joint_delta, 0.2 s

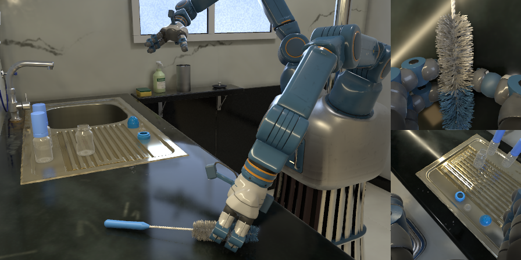R joints 31 10 2 103 46 51 -16, 499 -314 309, 59 55 -59, 69 -72 1, 115, tips 0 -72 116, 15 70 117, -15 70 117. L joints 19 67 -26 46 33 46 5, 663 431 23, 41 -13 -90, -58 -80 -15, 30, tips 0 27 107, 15 -25 109, -15 -25 109. Torso joints 192. Camera 950 920 402, -40 -87 -30, -91 42 0

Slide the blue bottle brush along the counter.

R501501500500501500499500 L498483503539523519388485t500494498i500505498m500505498
